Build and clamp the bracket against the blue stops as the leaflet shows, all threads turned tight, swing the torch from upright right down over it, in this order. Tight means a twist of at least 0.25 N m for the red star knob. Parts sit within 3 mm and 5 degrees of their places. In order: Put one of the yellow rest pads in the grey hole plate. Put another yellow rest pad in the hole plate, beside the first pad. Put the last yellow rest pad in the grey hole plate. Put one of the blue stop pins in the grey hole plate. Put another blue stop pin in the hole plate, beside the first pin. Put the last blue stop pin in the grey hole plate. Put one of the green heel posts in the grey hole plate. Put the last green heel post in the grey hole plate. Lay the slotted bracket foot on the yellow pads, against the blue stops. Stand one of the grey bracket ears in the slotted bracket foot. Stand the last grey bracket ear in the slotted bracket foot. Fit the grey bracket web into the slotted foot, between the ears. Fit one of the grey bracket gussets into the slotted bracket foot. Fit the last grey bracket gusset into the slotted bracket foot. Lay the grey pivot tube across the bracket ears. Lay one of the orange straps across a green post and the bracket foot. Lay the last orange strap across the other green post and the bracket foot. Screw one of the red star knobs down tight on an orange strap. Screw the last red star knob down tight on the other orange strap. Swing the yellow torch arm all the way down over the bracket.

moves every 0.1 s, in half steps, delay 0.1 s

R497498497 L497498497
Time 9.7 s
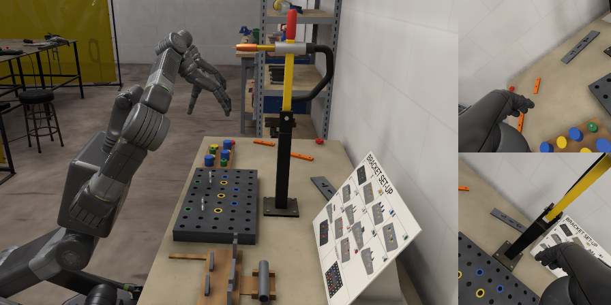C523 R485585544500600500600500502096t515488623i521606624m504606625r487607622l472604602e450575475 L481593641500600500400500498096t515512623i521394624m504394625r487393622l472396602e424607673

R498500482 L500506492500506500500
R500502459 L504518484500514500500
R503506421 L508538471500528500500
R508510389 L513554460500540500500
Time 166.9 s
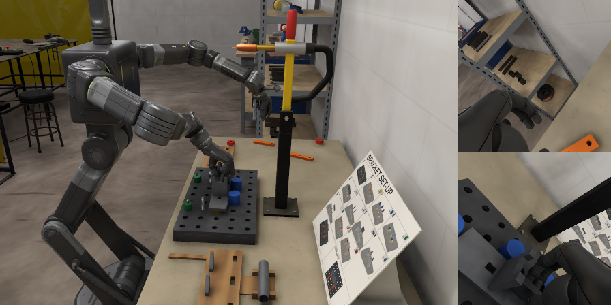C523 R495649551500598482600500499005t515535624i523556625m507555625r490543556l478542551e455576486 L545639702500600502456502410036t515479624i524428626m506428625r490460566l479461560e463564703

Rt500502500i500499500m500499500
R497500500t500499500i499501500m501501500
Rt500499500i499502500m501502500
Rt500498500i500503500m500502500
Rt500498500i500503500m500503500
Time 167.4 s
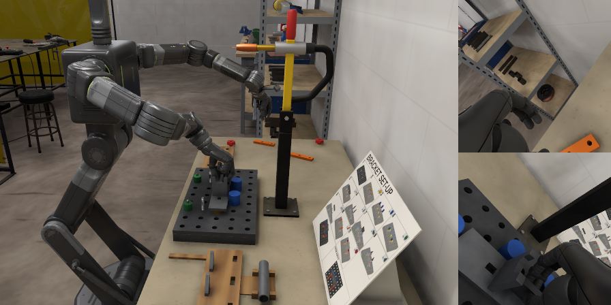C523 R495649551500598482600500499009t515533624i523558625m507557625r490543556l478542551e455576486 L545639702500600502456502410036t515479624i524428626m506428625r490460566l479461560e463564703

R497500497t500494500i500506500m500509500r500498502l500499502
Rt500495500m500508500r500499503l500499503
Rt500497500i500504500m499506500r500498507l501498506
R499498499l500499504
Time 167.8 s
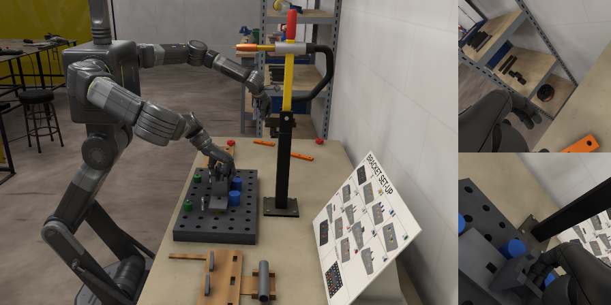C523 R495650551500598482600500499020t515529624i523563625m507564625r490541557l478541552e455576486 L545639702500600502456502410036t515479624i524428626m506428625r490460566l479461560e463564703

Ri501501500
Rr500500502l500500502
Rr500500502
Rr500500502
Rr500500502l501500502
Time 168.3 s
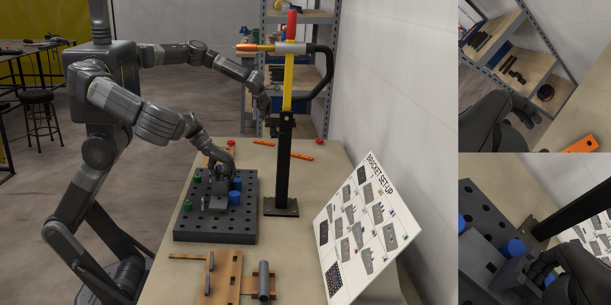C523 R495650551500598482600500499022t515528624i524565625m506566625r490540565l478540558e455576486 L545639702500600502456502410036t515479624i524428626m506428625r490460566l479461560e463564703

Rr500500502
R499490499
R499466499l500499501
R498434493
R497402483503500500500e484446471
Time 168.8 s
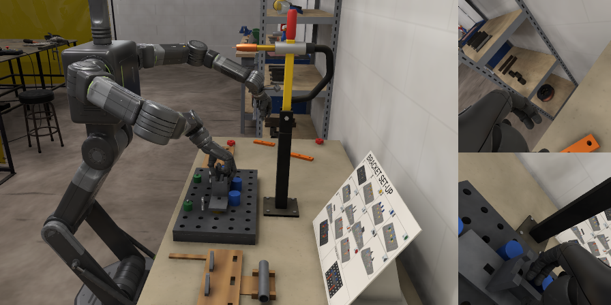C523 R495646551500598482600500499022t515528624i524565625m506566625r490540566l478539560e455575485 L545639702500600502456502410036t515479624i524428626m506428625r490460566l479461560e463564703

R495400456506500500500e459436447
R492442410511502500500
R489494372516504501500
R487528353518504501500
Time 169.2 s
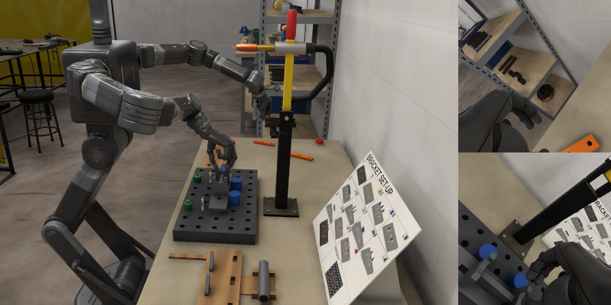C523 R495633537500599488600500498022t515528624i524565625m506566625r490540566l478539560e441566471 L545639702500600502456502410036t515479624i524428626m506428625r490460566l479461560e463564703

R488532367517502500500
R490528397514502500500
R494518431
R496508466504502498500
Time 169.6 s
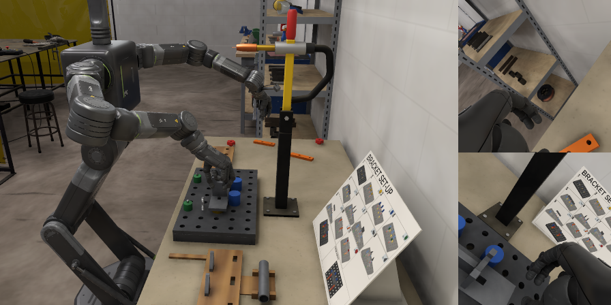C523 R493638518500600498600500496022t515528624i524565625m506566625r490540566l478539560e423566461 L545638701500600502456502410036t515479624i524428626m506428625r490460566l479461560e463564703

R498500490501500499500
hold
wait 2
Rt500497501i499505502m500498499
Rt500487502i498517503m499487489
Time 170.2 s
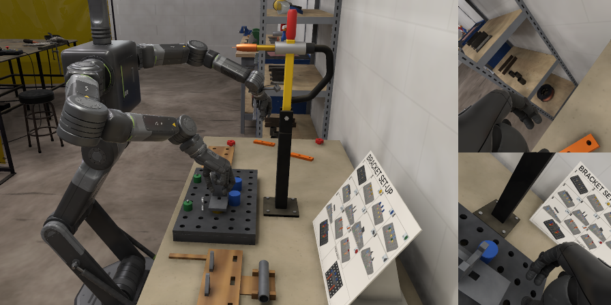C523 R493639515500600499600500496022t515528624i524565625m506566625r490540566l478539560e418566460 L545639701500600502456502410036t515479624i524428626m506428625r490460566l479461560e463564703

Rt500472501i497530501m499481472
Rt500465498i495533497m500481459
Rt500471497i494525496m501491465
Ri494513497m501497477
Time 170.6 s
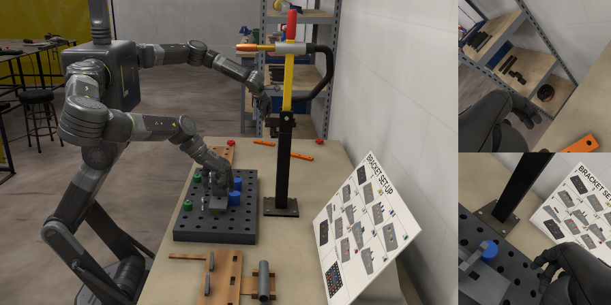C523 R493639515500600499600500496057t515499625i520598626m506544591r490540566l478539560e418566460 L545639701500600502456502410036t515479624i524428626m506428625r490460566l479461560e463564703

hold
Rm500500495
Rt500505501i499499500
R497500497t501511501i500495501
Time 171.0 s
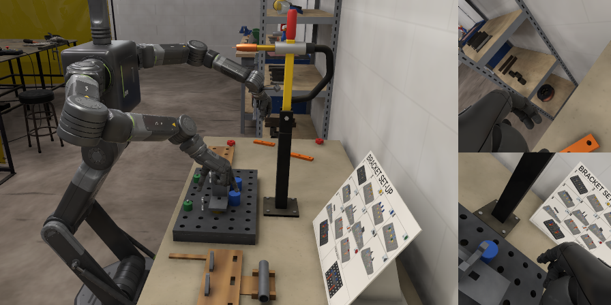C523 R493639515500600499600500496071t515488623i515604624m506544575r490540566l478539560e418566460 L545639701500600502456502410036t515479624i524428626m506428625r490460566l479461560e463564703

R497502492t500516501i500490501
R497504483503500500500t500514500i500490500
R497504477t500513500i500493499
R495504470506502500500t500513500i500492499
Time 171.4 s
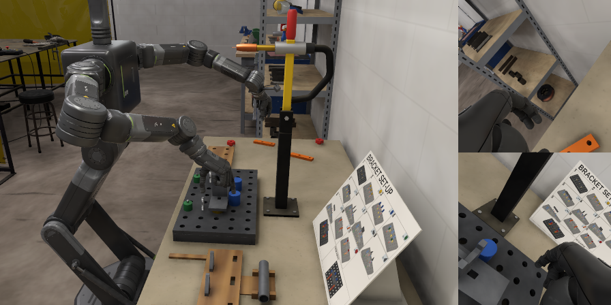C523 R493639514500600499600500496051t515503624i515593626m506544575r490540566l478539560e417566460 L545639702500600502456502410036t515479624i524428626m506428625r490460566l479461560e463564703

R495506465t500514500i500489500
R495508459506502500500t500513500i500488500
R495510456506500500500t500510500i500488500
R494510451507502498500t500508500i500488500
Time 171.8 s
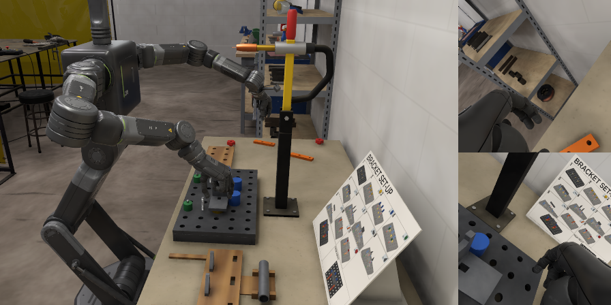C523 R493640508500600502600500495029t515518624i515581626m506544575r490540566l478539560e412565458 L545639701500600502456502410036t515479624i524428626m506428625r490460566l479461560e463564703

R494510448507502498500t500508500i500488500
R494512445507502498500t500498500i500498500
R494512448506500500500t501505499i501493499m500500499r500500499l501500499
R493512446506500500500t500502500i500496500m500499500r501500500l501500500
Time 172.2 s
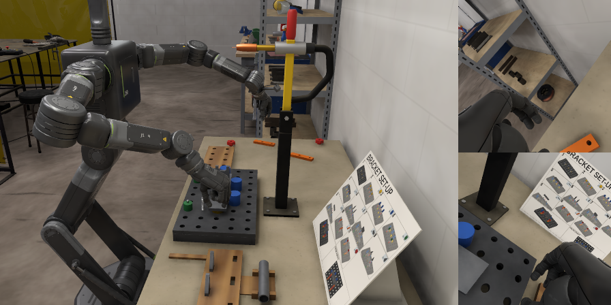C523 R492643498501600507600500494015t515527624i515569626m506544574r490540566l478539560e406565457 L545639701500600502456502410036t515479624i524428626m506428625r490460566l479461560e463564703

R493512446507502498500t500504499i500495499m500500499r500500499
R494512445507502498500t499498500i499501500m500500501r500500501
R494512445507502498500t499500500i500499500
R494512445506500500500t501507499i501493499m500500499r500500499l500501499
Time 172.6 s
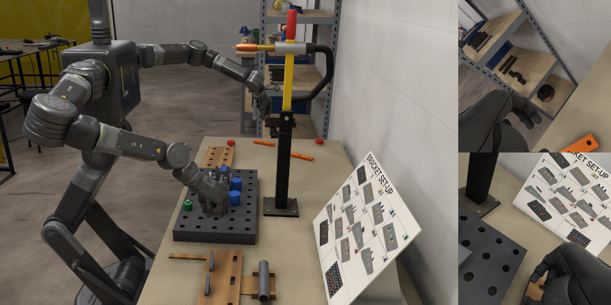C523 R492646488501599511600500494011t515529624i516565625m506543574r490540566l479539560e401564456 L545639701500600502456502410036t515479624i524428626m506428625r490460566l479461560e463564703

R493512446507500501500t502514497i502485496m500500497r500500497l500500497
R494512448507500501500t500500501i499500500m500501500r500500499l500501500
R494512445507502498500m500500501r500500501l500500501
R494510448506502497500
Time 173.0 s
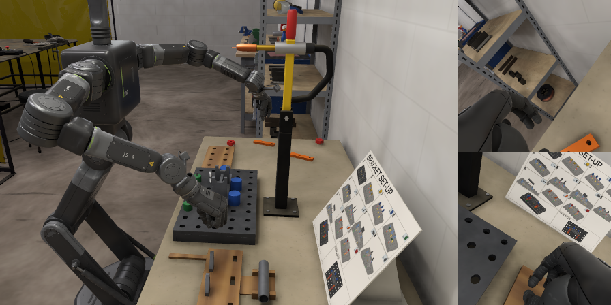C523 R491648478500599516600501494000t516537622i517556623m506544572r490540564l479539558e399564456 L545639701500600502456502410036t515479624i524428626m506428625r490460566l479461560e463564703

R494510451506502497500
R495508459506502500500
R496506463
R498506470503500500500
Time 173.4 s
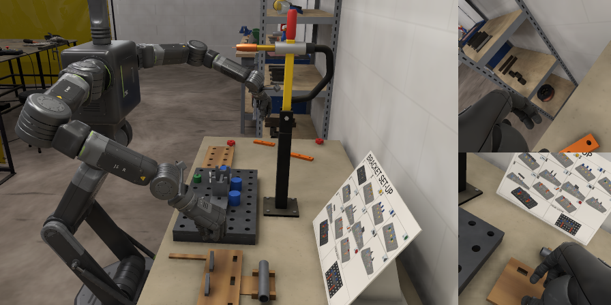C523 R490651468502598520600500492010t515529625i515564625m506544574r490540566l479539560e398564456 L545639701500600502456502410036t515479624i524428626m506428625r490460566l479461560e463564703

R496506475503500500500
R497504480503500500500
R495500485503500500500
R497500492
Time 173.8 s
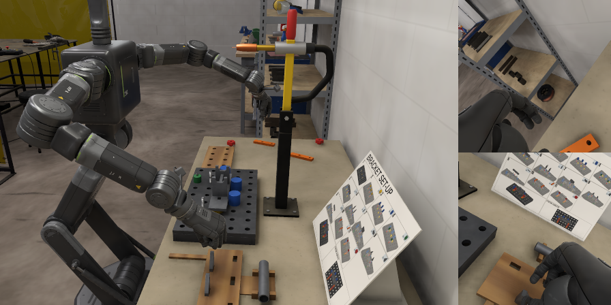C523 R490652463501598522600500492010t515529625i515564625m506544574r490540566l479539560e399565456 L545639701500600502456502410036t515479624i524428626m506428625r490460566l479461560e463564703

hold
hold
hold
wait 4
R499512501
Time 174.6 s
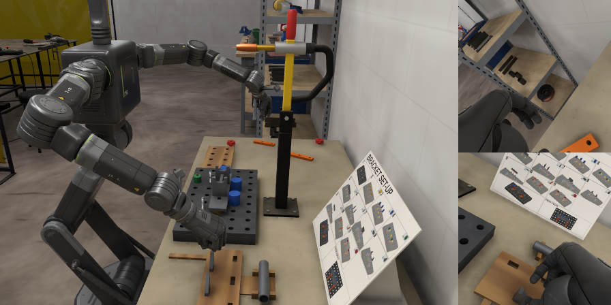C523 R490653462501597522600500492010t515529625i515564625m506544574r490540566l479539560e399565456 L545639701500600502456502410036t515479624i524428626m506428625r490460566l479461560e463564703

R499528501499502499500
R499540501
R499540501
R499536501
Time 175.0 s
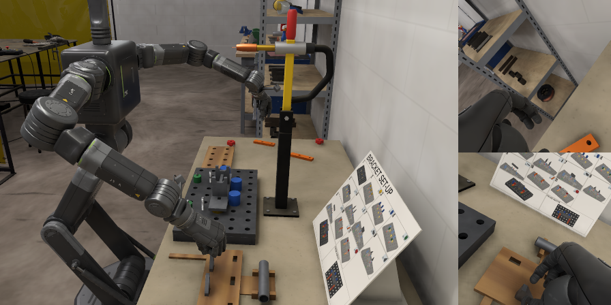C523 R490658463502598522600500491010t515529625i515564625m506544574r490540566l479539560e401566456 L545639701500600502456502410036t515479624i524428626m506428625r490460566l479461560e463564703

R499532501t500505499i500498500
R499518501t500507499i500496500
Rt500507500
R499498501i500496500
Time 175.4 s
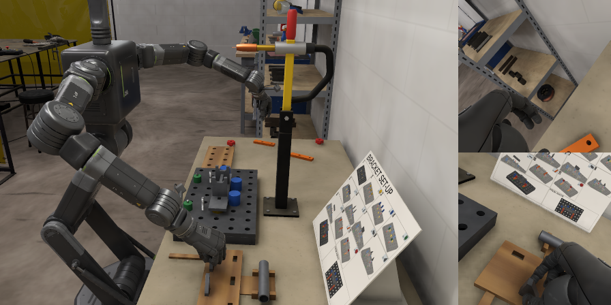C523 R490663462502598522600500491003t515535624i515561625m506544574r490540566l479539560e404569457 L545639701500600502456502410036t515479624i524428626m506428625r490460566l479461560e463564703

Rt500503500i500496500
Rt500505500i500496500
Rt500501499i500499500
Rt501506498i501495498r500500499l500500499
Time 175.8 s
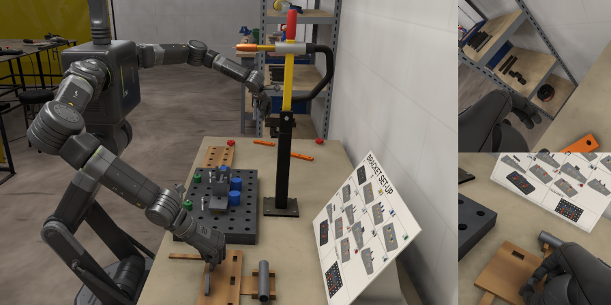C523 R490663462502598522600500491000t515536625i516559626m506544574r490540566l479539560e404569457 L545639701500600502456502410036t515479624i524428626m506428625r490460566l479461560e463564703

Rt501511496i502490496m500500497r500500497l500500497
Rt501515495i502487495l501500497
R499494501m500500497r500500497
R499472501t502514495m500500497r500500497l501501498
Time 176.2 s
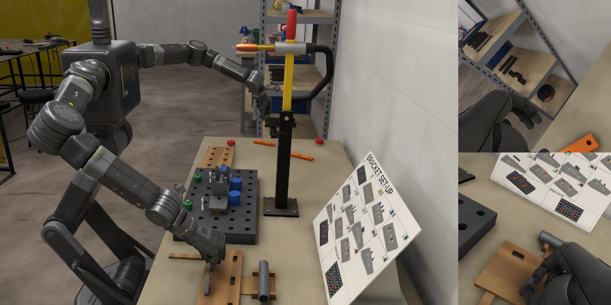C523 R490664463502598522600500491000t515538624i516557625m506544571r490540563l479539557e404569457 L545639701500600502456502410036t515479624i524428626m506428625r490460566l479461560e463564703

R499446507500496500500m500500497l501500498
R502418524501482499500m500500497r500500497l500500498
R501408545500464500500m500500497r500500497l500500498
R505420562500448500500
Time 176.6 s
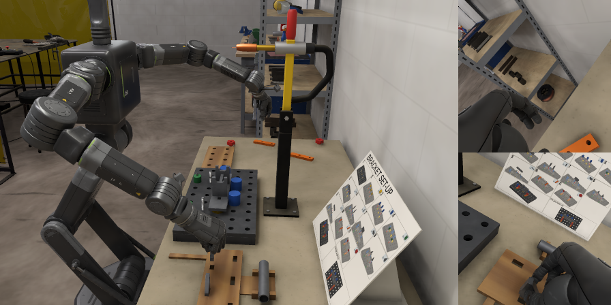C523 R490651466500598522600499502000t515538624i516557625m506544568r490540560l479540554e400565456 L545638701500600502456502410036t515479624i524428626m506428625r490460566l479461560e463564703

R505442571500440500500m500500497r500501497l500501498
R508456576501436501500
R508462576501436501500m500500497l500501498
R508462576500436500500
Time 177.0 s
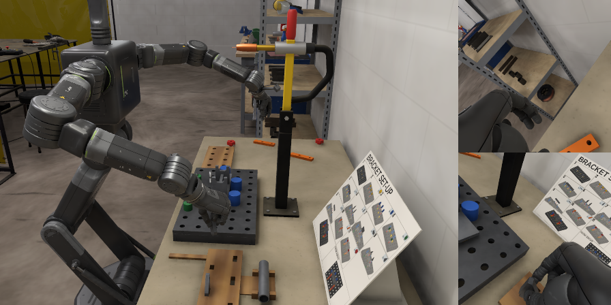C523 R491643478492598520593500536000t515538624i516557625m507544565r490541557l479541552e401565456 L545639701500600502456502410036t515479624i524428626m506428625r490460566l479461560e463564703

R506462575500436500500i502487495m500501498r499501499l500501499e548502507
R505460576500436500500e557500510
R505462573501438501500e563498512
R505466576501438501500r500502499
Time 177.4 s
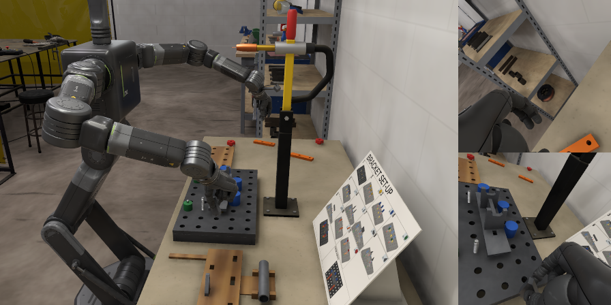C523 R492635493484598515567500574000t515538624i516557625m507545563r490542556l478542551e413566458 L545639701500600502456502410036t515479624i524428626m506428625r490460566l479461560e463564703

R505466576500438500500
R505466576500438500500
R505468576500438500500
R505470576500436500500
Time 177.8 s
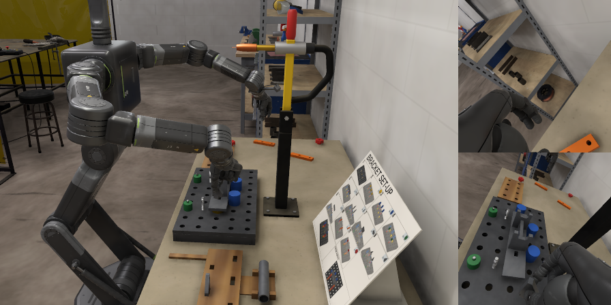C523 R493630505480598508537500593000t515538624i516557625m507545563r490543556l478542551e422566461 L545639701500600502456502410036t515479624i524428626m506428625r490460566l479461560e463564703

R504472575500438500500
R504472575500438500500e580494543
R502474576499438501500e581490549
R504476575500438500500e582494556
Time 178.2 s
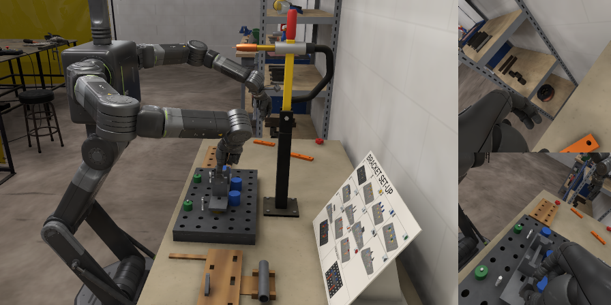C523 R494625519478598499497500600000t515538624i516557625m507545563r490543556l478542551e436566468 L545639701500600502456502410036t515479624i524428626m506428625r490460566l479461560e463564703

R502478576500438500500e578496560
R504478575500438500500e574498564
R502480576499436501500e573494571
R504480575499438501500e569496576
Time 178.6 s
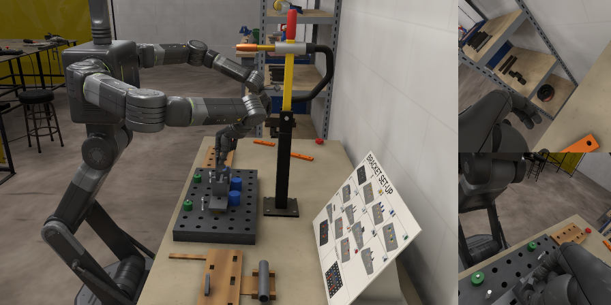C523 R495621535481598489452500588000t515538624i516557625m507545563r490543556l478542551e454565482 L545639702500600502456502410036t515479624i524428626m506428625r490460566l479461560e463564703

R501482575500438500500e569492582
R502488574500438500500e559494583
R499494574500436500500e558496590
R502502574500436500500e552502596
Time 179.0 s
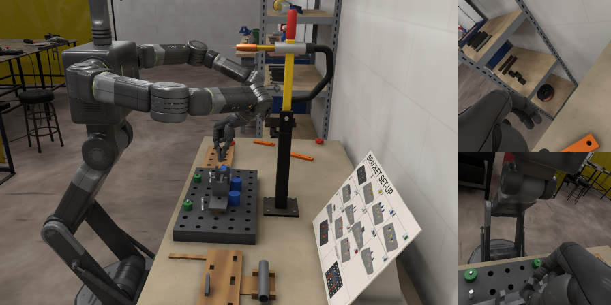C523 R495619547486597483424500565000t515538624i516557625m507545563r490543556l478542551e462564493 L545639702500600502456502410036t515479624i524428626m506428625r490460566l479461560e463564703

R501514572500438500500e545508595
R501530569500440500500e540514598
R500546564500444500500e532512597
R499560551500456500500e522510581
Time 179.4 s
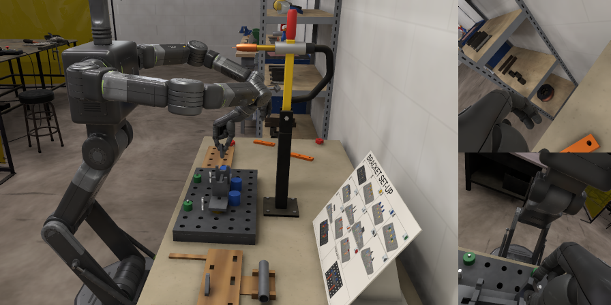C523 R496623561493597478405500530000t515538624i516557625m507545563r490543556l478542551e471565511 L545639702500600502456502410036t515479624i524428626m506428625r490460566l479461560e463564703

R500570535499468499500e513520565
R499578521500480500500e507534551
R499576513501486499500
R499570504
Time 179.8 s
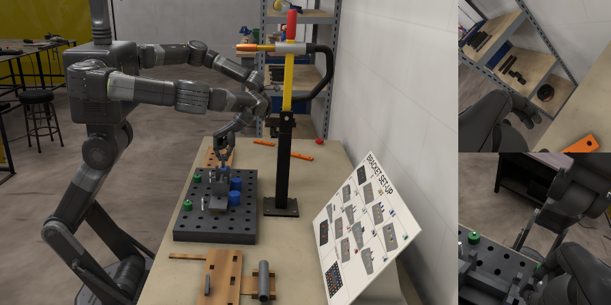C523 R497637568497597477401500510000t515538624i516557625m507545563r490543556l478542551e474569525 L545639702500600502456502410036t515479624i524428626m506428625r490460566l479461560e463564703

R497560500
R496536499
R497514500
hold
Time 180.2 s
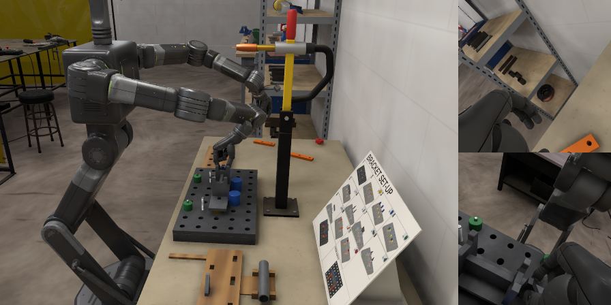C523 R497647568498597477400500509000t515538624i516557625m507545563r490543556l478542551e474576528 L545639702500600502456502410036t515479624i524428626m506428625r490460566l479461560e463564703

hold
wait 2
R498498496
R498498493
hold
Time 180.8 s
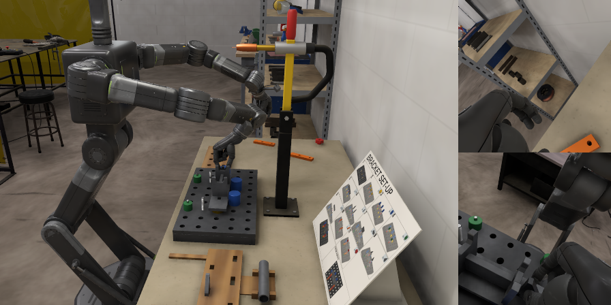C523 R497647568499597477400501509000t515538624i516557625m507545563r490543556l478542551e474576528 L545639702500600502456502410036t515479624i524428626m506428625r490460566l479461560e463564703

hold
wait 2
R496498496
R494498495
R494498492500502500500
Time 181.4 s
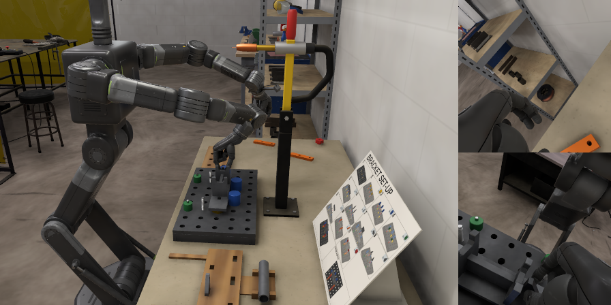C523 R497647568499597477400501509000t515538624i516557625m507545563r490543556l478542551e474576528 L545639702500600502456502410036t515479624i524428626m506428625r490460566l479461560e463564703

R493500493
R494502495
R496506496500502500500
R497508497
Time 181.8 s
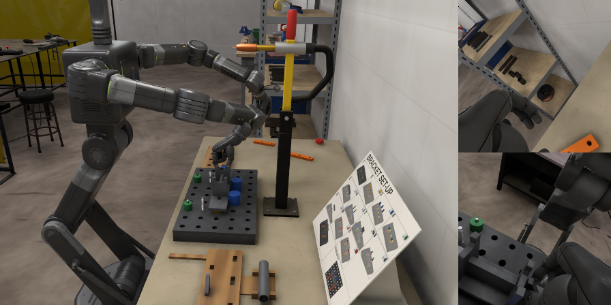C523 R496648567498597477400500510000t515538624i516557625m507545563r490543556l478542551e473576526 L545639702500600502456502410036t515479624i524428626m506428625r490460566l479461560e463564703

R499508499
R499508499
R499508499
R496508499
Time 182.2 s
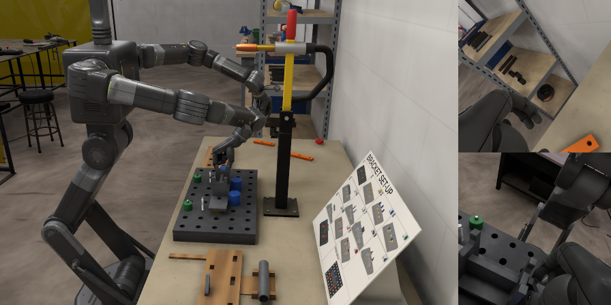C523 R496650567498597477401500510000t515538624i516557625m507545563r490543556l478542551e473577527 L545639702500600502456502410036t515479624i524428626m506428625r490460566l479461560e463564703

R497508500
hold
hold
hold
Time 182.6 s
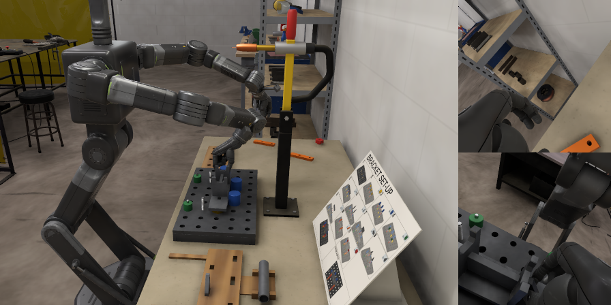C523 R496651567498597477401500510000t515538624i516557625m507545563r490543556l478542551e473578527 L545639702500600502456502410036t515479624i524428626m506428625r490460566l479461560e463564703

R499498499
hold
hold
hold
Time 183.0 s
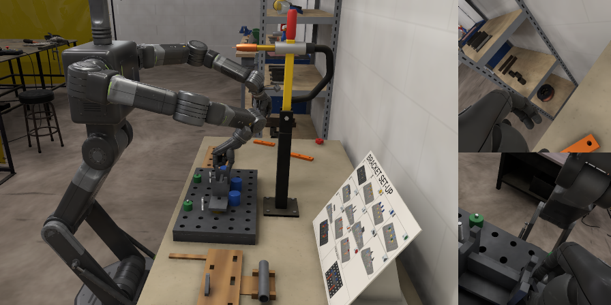C523 R496651567498597477401500510000t515538624i516557625m507545563r490543556l478542551e473578527 L545639702500600502456502410036t515479624i524428626m506428625r490460566l479461560e463564703

Rt501508498i501492498
R497500497t500501500i500499500
Rt500499500i500501500
Rt500499500i500502500
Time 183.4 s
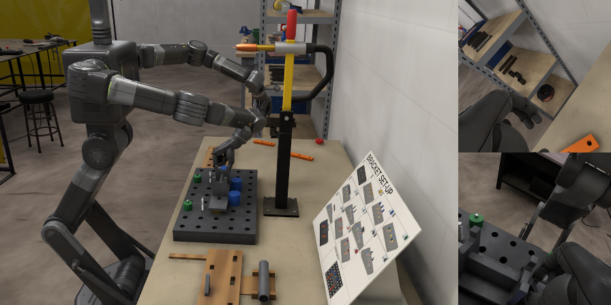C523 R496651567498597477401500510000t515536625i516558625m507545563r490543556l478542551e473578527 L545639702500600502456502410036t515479624i524428626m506428625r490460566l479461560e463564703

Rt500499500i500502500
Rt500498500i499503500
Rt500493500i499506500m500499503r500498502l500499502
R496498499i499505500m500498504r500499504l501498503
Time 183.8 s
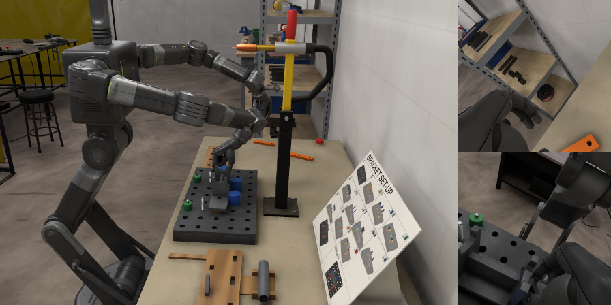C523 R496651567498597477401500510005t515533625i515562625m507545564r490543556l478542551e473578527 L545639702500600502456502410036t515479624i524428626m506428625r490460566l479461560e463564703

Rm500499508r500498507l501498505
Rl500499503
R499498499r500499503
Rm500500502r500500502l500500502
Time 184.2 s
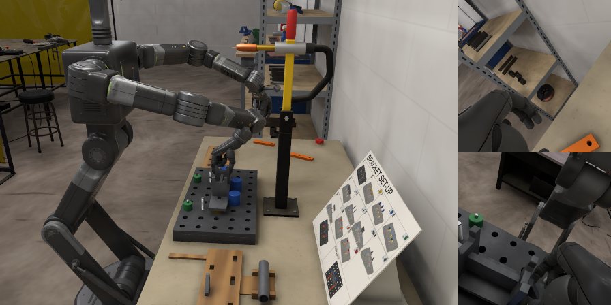C523 R496651567498597477401500510011t515529625i515565625m507544571r490541562l478540556e473578527 L545639702500600502456502410036t515479624i524428626m506428625r490460566l479461560e463564703

Rm499500502r500500502
hold
Rm500500502r500500502l500500502
Rm500500502
R497490497
R497468497r500499501l501500501
R498436496
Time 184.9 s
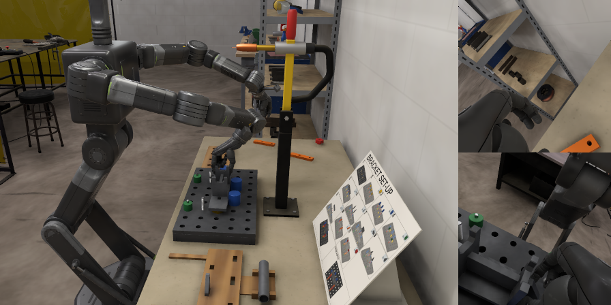C523 R496651567498597477401500510011t515528625i515565625m506543574r490541565l478539559e473577527 L545639702500600502456502410036t515479624i524428626m506428625r490460566l479461560e463564703

R498400493500504500500
R498380479500514500500t500501500i500499500e500436456
R496378455500532500500e490434430
R494400431500546500500e478446410
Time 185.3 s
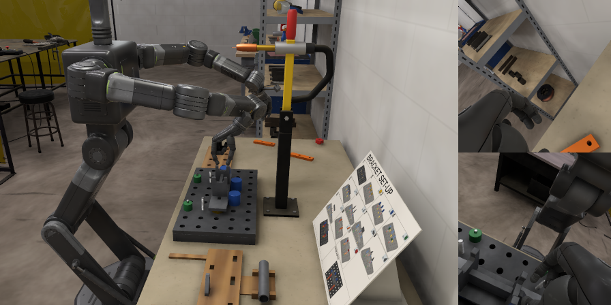C523 R496635566498597477401501513011t515528625i515565625m506543574r490540566l479539559e473570522 L545639702500600502456502410036t515479624i524428626m506428625r490460566l479461560e463564703

R493436414501556501500e466470399
R495468410501560501500e458484402
R493494408499564501500
R493504411499564501500
